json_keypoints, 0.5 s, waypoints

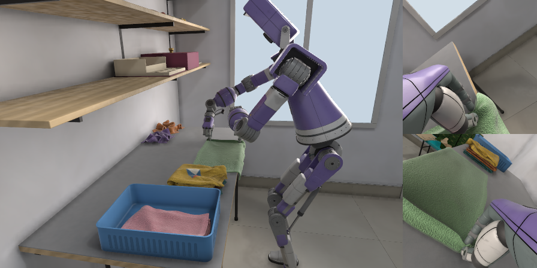R 490 -213 15, 1 6 -100, 4 100 6, 0, tips 16 38 122, 17 55 123, 7 44 67, -10 41 58. L 300 -204 16, 0 7 -100, -2 100 7, 0, tips 15 -38 122, 17 -57 123, 6 -43 66, -10 -41 59. Base. Camera 184 1309 569, 22 -92 -32, -98 -22 -3
{"right": {"points": [489.4, -220.1, 135.1, 489.7, -222.7, 14.7, 490.6, -202.8, 15.9], "thumb": [16.2, 37.7, 122.0], "index": [17.4, 55.4, 122.8], "middle": [6.8, 43.6, 66.6], "ring": [-10.1, 41.4, 58.5]}, "left": {"points": [300.2, -212.2, 135.6, 299.8, -194.3, 16.5, 300.1, -214.3, 15.2], "thumb": [15.2, -37.6, 122.1], "index": [16.7, -56.8, 123.1], "middle": [6.0, -43.2, 65.8], "ring": [-9.8, -40.8, 58.7]}, "base": [0.0, 0.0, 0.000]}

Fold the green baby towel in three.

{"right": {"points": [489.0, -214.0, 133.8, 489.3, -216.6, 13.4, 490.1, -196.6, 14.7], "thumb": [16.9, 52.4, 117.5], "index": [18.7, 41.6, 118.2], "middle": [6.8, 44.6, 62.8], "ring": [-10.2, 43.0, 55.4]}, "left": {"points": [300.5, -207.2, 134.3, 299.9, -189.1, 15.3, 300.3, -209.0, 13.9], "thumb": [16.8, -52.2, 117.2], "index": [18.1, -42.7, 118.5], "middle": [6.1, -45.0, 62.7], "ring": [-9.8, -41.8, 56.5]}, "base": [0.1, 0.0, 0.000]}
